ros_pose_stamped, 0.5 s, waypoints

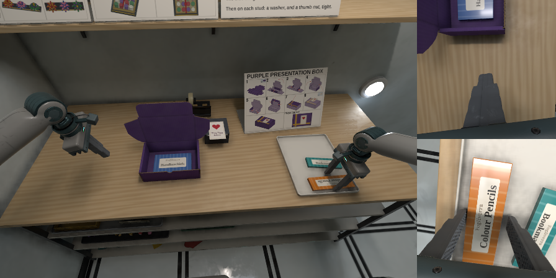R 510 -556 830, 0 0 -100, 100 1 0, 67. L 596 343 985, 15 -16 -98, -98 -14 -13, 0. Base. Camera 133 -6 1576, 65 -5 -76, -7 -100 0
right_pose: {position: {x: 0.5105, y: -0.5560, z: 0.8303}, orientation: {x: -0.702, y: -0.712, z: 0.002, w: 0.001}}
right_gripper: {position: 0.0671}
left_pose: {position: {x: 0.5963, y: 0.3431, z: 0.9852}, orientation: {x: 0.746, y: -0.656, z: 0.110, w: 0.007}}
left_gripper: {position: 0.0000}
base: {forward: 0.0000, left: 0.0000, turn_left: 0.000}

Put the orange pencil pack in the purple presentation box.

right_pose: {position: {x: 0.5101, y: -0.5562, z: 0.8210}, orientation: {x: -0.703, y: -0.712, z: 0.002, w: -0.001}}
left_pose: {position: {x: 0.5961, y: 0.3429, z: 0.9854}, orientation: {x: 0.746, y: -0.656, z: 0.110, w: 0.007}}
base: {forward: 0.0001, left: -0.0001, turn_left: 0.000}
